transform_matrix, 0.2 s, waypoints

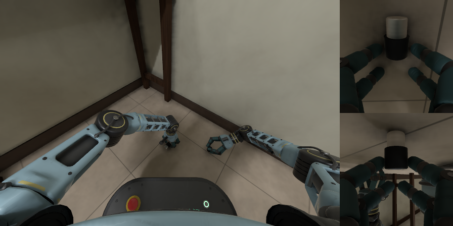R 412 -247 56, -14 81 -57, -99 -17 0, 27, tips 19 -22 131, 19 22 131, -19 10 129, -19 -11 128. L 469 -7 20, 0 0 -100, 68 73 0, 35, tips 19 26 131, 19 -25 131, -19 -25 131, -19 25 131. Base. Head 0 50. Camera 129 -1 732, 64 0 -77, 0 -100 0
right matrix: 0.100 -0.985 -0.140 0.412 -0.562 -0.172 0.809 -0.247 -0.821 -0.002 -0.571 0.056; gripper: 0.027; thumb: 0.019 -0.022 0.131; index: 0.019 0.022 0.131; middle: -0.019 0.010 0.129; ring: -0.019 -0.011 0.128
left matrix: -0.732 0.681 0.000 0.469 0.681 0.732 -0.004 -0.007 -0.003 -0.003 -1.000 0.020; gripper: 0.035; thumb: 0.019 0.026 0.131; index: 0.019 -0.025 0.131; middle: -0.019 -0.025 0.131; ring: -0.019 0.025 0.131
base: 0.000 0.000 0.000
head: -0.001 0.872

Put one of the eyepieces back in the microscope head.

right matrix: 0.100 -0.985 -0.141 0.412 -0.562 -0.172 0.809 -0.247 -0.821 -0.002 -0.571 0.056; gripper: 0.035; thumb: 0.019 -0.027 0.131; index: 0.019 0.027 0.131; middle: -0.019 0.017 0.130; ring: -0.019 -0.018 0.129
left matrix: -0.733 0.680 0.000 0.469 0.680 0.733 -0.004 -0.006 -0.002 -0.003 -1.000 0.019; gripper: 0.026; thumb: 0.019 0.021 0.131; index: 0.019 -0.021 0.131; middle: -0.019 -0.020 0.131; ring: -0.019 0.021 0.131
base: 0.000 0.000 -0.001
head: -0.003 0.871
